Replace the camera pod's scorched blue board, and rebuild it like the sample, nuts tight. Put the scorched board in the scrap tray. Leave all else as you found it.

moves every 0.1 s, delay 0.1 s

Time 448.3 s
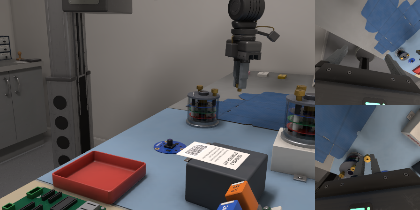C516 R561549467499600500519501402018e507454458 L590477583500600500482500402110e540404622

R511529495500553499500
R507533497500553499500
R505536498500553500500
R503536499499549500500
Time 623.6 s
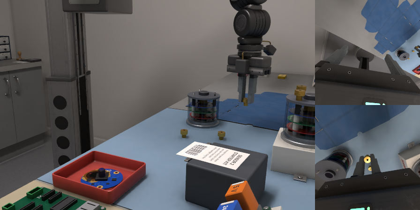C516 R563556466501600500575499434018e511456463 L590477582500600500482500402110e540404622

R455476519501456501500e472475470
R450489520501461501500e472489473
R448497521500464501500
R449501521500466501500e477500480
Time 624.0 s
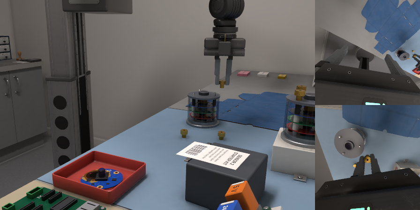C516 R545547473501600500599499488018e501444452 L590477583500600500482500402110e540404622

R456501519501471501500e481505485
R469500514501479500500e485505488
R482500508500488500500
hold
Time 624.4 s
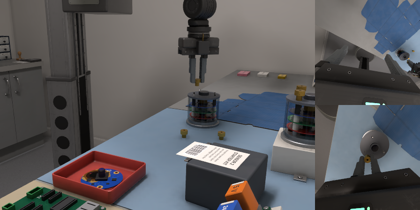C516 R530547480501600500597499524018e492445445 L590476583500600500482500402110e540404622

R498501501
hold
hold
R500501500500499500500
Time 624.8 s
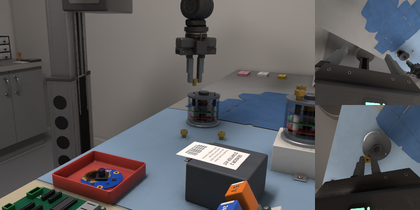C516 R529547481500600500597500526018e492445445 L590477583500600500482500402110e540404623

R500503500500496500500
R500505500500494500500
R500506500500493500500
R500506500500492500500
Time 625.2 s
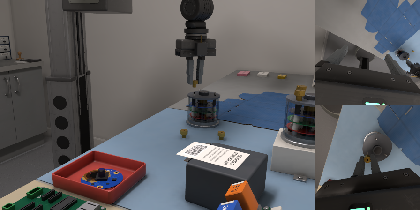C516 R529548481500600500595500532018e492445445 L590477583500600500482500402110e540404622

R500506501500492500500
R499506501500494500500
R499506500500496500500
R500506500500497500500
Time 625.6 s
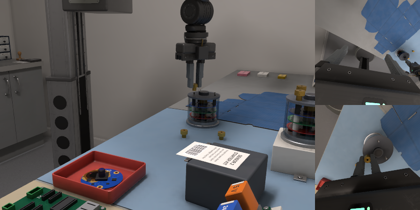C516 R529551481500600500591500541018e493447445 L590477583500600500482500402110e540404622

R500505500
R500505500
R500506500
hold
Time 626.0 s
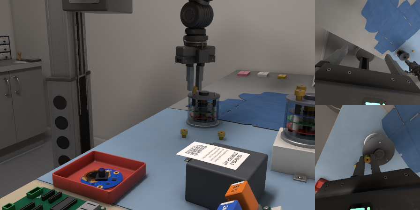C516 R529553481500600500591500542018e493448446 L590477583500600500482500402110e540404622

R500502500
R500500500
hold
hold
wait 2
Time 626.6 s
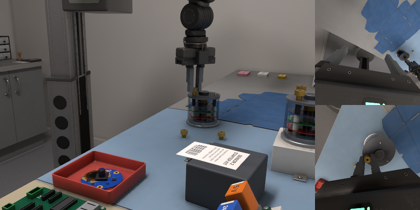C516 R529554481500600500591500542018e493449446 L590477583500600500482500402110e540404622

hold
R500500500500512500500
R500500500500526500500
R500500500500542500500
R500500500500554500500
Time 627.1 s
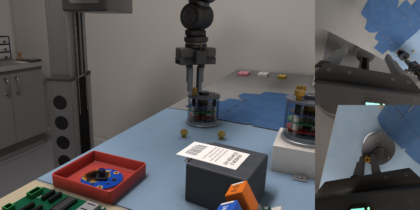C516 R529554481500600500598500520018e493450445 L590477583500600500482500402110e540404622

R500500500500561500500
R500500501500563500500e497505498
R500500501500562500500
R500500501500561500500
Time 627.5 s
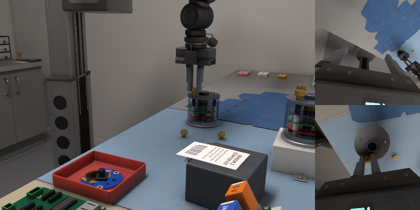C516 R529554481500600500579500439018e492453445 L590477583500600500482500402110e540404623

R500500500500562500500
R500500500500562500500e498506499
R500500500500562500500
R500500501500562500500
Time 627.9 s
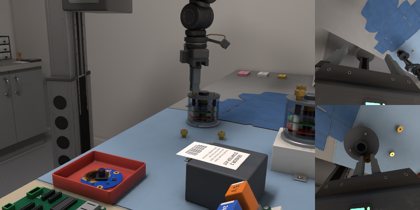C516 R529554481500600500504500400018e491455444 L590477583500600500482500402110e540404623

R500500501500562500500e498505499
R500500501500562500500
R500500500500562500500
R500500500500563500500
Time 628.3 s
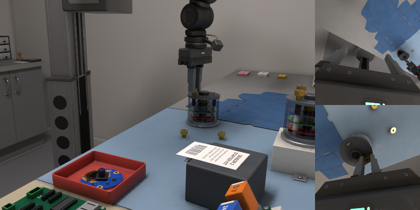C516 R529554481500600500426500432018e490458444 L590477582500600500482500402110e540404622

R500500500500563500500e499504500
R500500500500563500500
R500500500500562500500
R500500500500562500500
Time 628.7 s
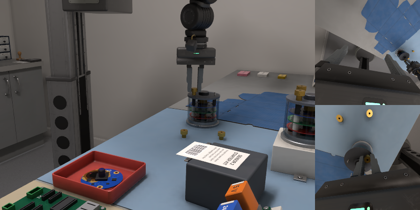C516 R529554481500600500401500515018e489460443 L590477583500600500482500402110e540404622

R500500500500563500500
R500500500500563500500e502497501
R500500501500562500500
R500500500500562500500e502497501
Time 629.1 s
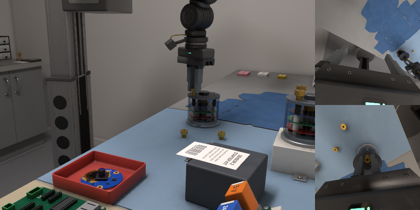C516 R529554481500600500448500586018e488462443 L590477583500600500482500402110e540404622

R500500500500562500500
R500500500500558500500
R500500500500539500500
hold
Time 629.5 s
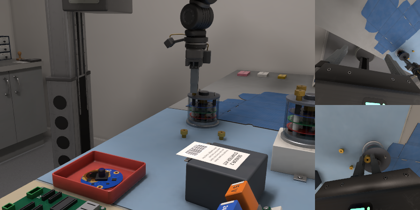C516 R529554481500600500529500596018e488462443 L590477583500600500482500402110e540404622

hold
hold
R500498500500495500510
R500497500500486500508
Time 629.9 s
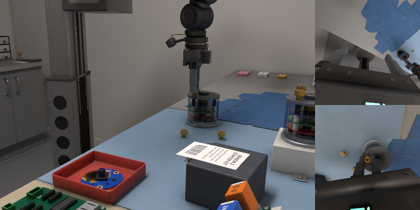C516 R529554481500600500534500594018e488463443 L590477583500600500482500402110e540404622

R500497500500466500500
R500497501500448500500e503493501
R500499501500438500500
R500500501500437500500
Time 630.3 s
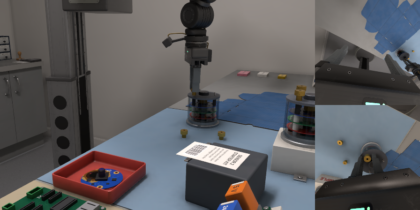C516 R529553481500600500481500598026e488461443 L590477583500600500482500402110e540404622

R500501500500436500500e503494501
R500500500500436500500
R500499500500436500500
R500499500500436500500
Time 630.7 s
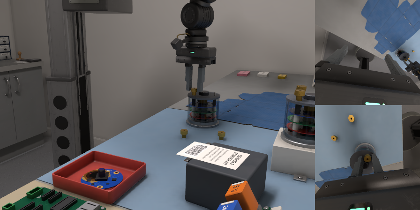C516 R529554481500600500411500545026e489459443 L590477583500600500482500402110e540404623

R499500500500437500500e504493502
R500500500500437500500
R500500500500437500500
R500500500500437500500
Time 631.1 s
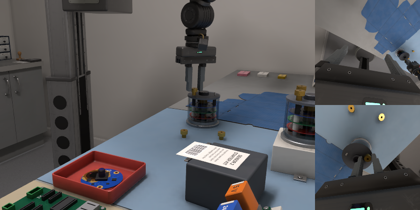C516 R529554481500600500409500459026e490456444 L590477583500600500482500402110e540404622

R500499500500436500500e501492500
R499500500500436500500
R500500501500437500500e504491502
R500500501500437500500
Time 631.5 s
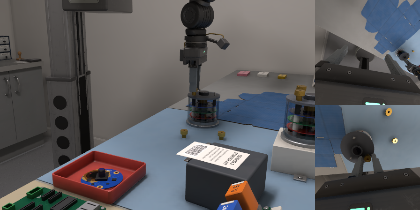C516 R529554481499600500475500403026e491454444 L590477583500600500482500402110e540404623

R500499500501436500500
R500499500501436500500e502492501 Le501499500
R500500500500436500500
R500500500500436500500
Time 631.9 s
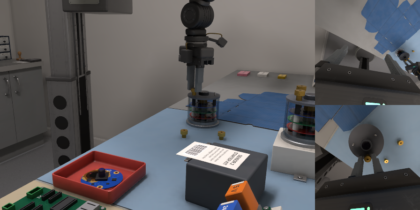C516 R529553481500600500561500421026e492451445 L590477582500600500481500402110e540404622

R499501500500437500500
R500501500500437500500e499500500 Le501500500
R500501500500437500500
R500501500500440500500
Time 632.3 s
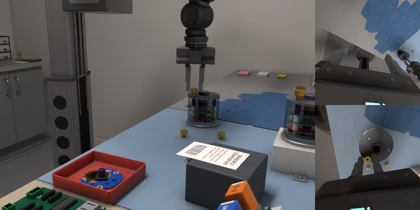C516 R529554481500600500600500497026e493449446 L590477583500600500482500402110e540404622

R500500500500460500500
hold
hold
R499500500500500500500
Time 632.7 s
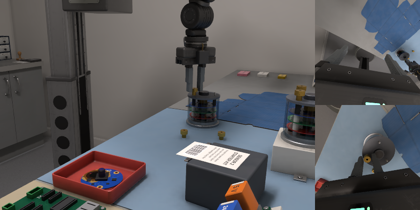C516 R529554481500600500591500542026e494449446 L590477583500600500482500402110e540404622

hold
hold
R500500500500500500488
hold
hold
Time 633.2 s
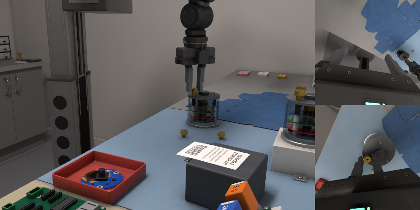C516 R529554480500600500591500542026e494449446 L590477583500600500482500402110e540404622

hold
R500500501
hold
R500500501500502500495
R500500501500512500500
R500500501500525500500
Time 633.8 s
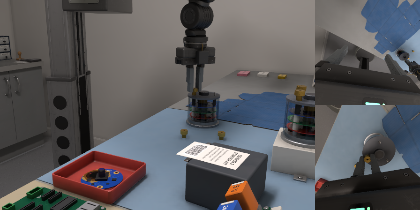C516 R529554480500600500591500542018e494449446 L590477582500600500482500402110e540404622

R500500500500541500500
R500500500500554500500
R500500500500561500500e497507498
R500500500500563500500
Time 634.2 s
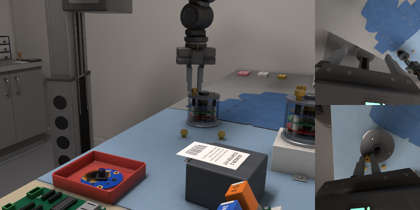C516 R529554481500600500600500491018e493451445 L590477583500600500482500402110e540404622

R500500500500562500500
R500500500500562500500e497505498
R500500501500563500500
R500500501500562500500
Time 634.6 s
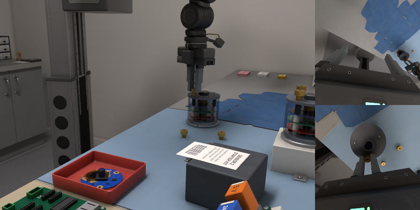C516 R529554481500600500556500417018e491454444 L590477583500600500482500402110e540404622

R500500500500563500500
R500500500500562500500e499505500
R500500500500563500500
R500500500500563500500
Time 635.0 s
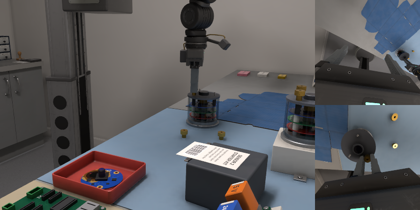C516 R529554481500600500472500404018e490456444 L590477583500600500482500402110e540404622

R500500500500562500500
R500500500500562500500e499505500
R500500500500562500500
R500500500500562500500
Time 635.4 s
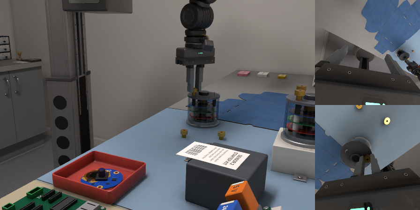C516 R529554481500600500408500461018e489459443 L590477583500600500482500402110e540404622

R500500500500562500500
R500500500500562500500e500504501
R500500500500562500500
R501500500500563501500e501502501
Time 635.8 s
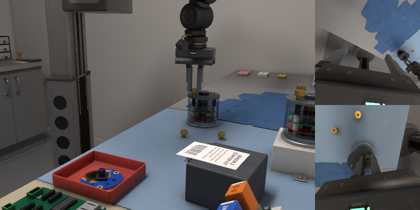C516 R529554481500600500411500546018e488461443 L590477583500600500482500402110e540404622

R501500500500563501500e502499501
R500500500500562500500
R500501501500562500500e500501500
R500500501500559500500
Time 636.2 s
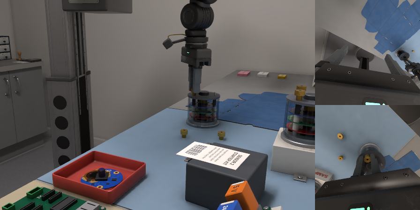C516 R529554480500600500479500598018e488462443 L590477583500600500482500402110e540404622

R500500501500538500500
R500500501500515500500
R500500501500503500500
hold
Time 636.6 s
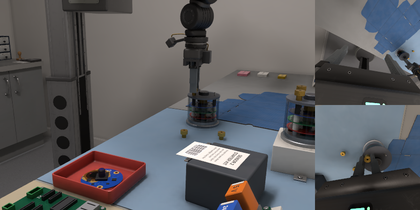C516 R529554481500600500534500594018e488462443 L590477582500600500482500402110e540404622

hold
R500499501500494500510
R500498501500485500508
R500498500500466500500
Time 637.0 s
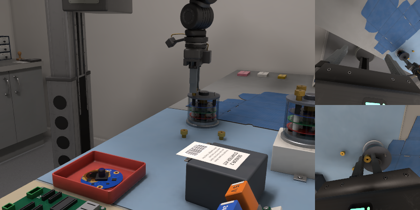C516 R529554481500600500529500596028e488462443 L590477582500600500482500402110e540404622

R500498500500448500500e502492500
R500499500500439500500
R500500500500437500500
R500501500500436500500
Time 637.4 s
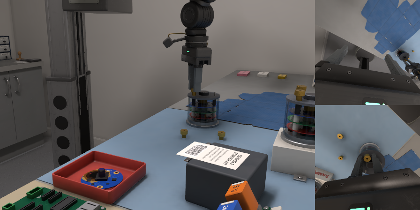C516 R529554481500600500459500591026e488460443 L590477583500600500482500402110e540404622

R500500500500436500500e503492501
R500499500500437500500
R500499500500437500500
R499500500500437500500
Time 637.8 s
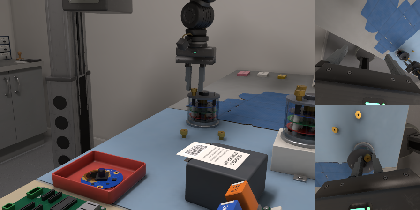C516 R529554481500600500403500525026e490458444 L590477583500600500482500402110e540404622

R500500500500436500500
R500500500500436499500e504492502
R500500500500436500500
R500499500500436500500
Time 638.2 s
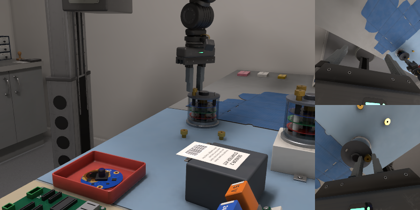C516 R529554481500600500420500440026e491456444 L590477583500600500482500402110e540404622

R500499500500436500500
R500500500501436500500e502491501
R499500500500436500500
R500499500500436500500
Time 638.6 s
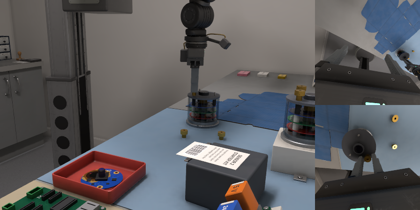C516 R529554480500600500497500400026e492453444 L590477583500600500482500402110e540404622

R499500501500436500500
R500500500500436500500
R500500500500437500500e504493502
R500500500501436500500e502497501
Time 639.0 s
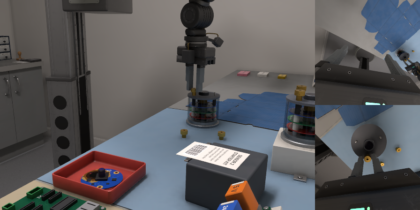C516 R529554481500600500577500436026e493450445 L590477583500600500482500402110e540404622

R500500500500436500500
R500501500500436500500
R500501501500441500500
R500501500500461500500
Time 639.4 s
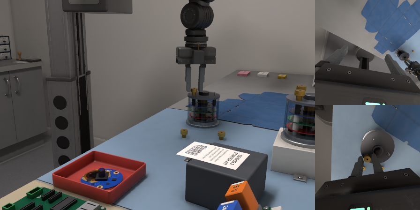C516 R529554481500600500598500519026e494449446 L590477583500600500482500402110e540404622

R500500500500484500500
hold
hold
R500500500500500500488
hold
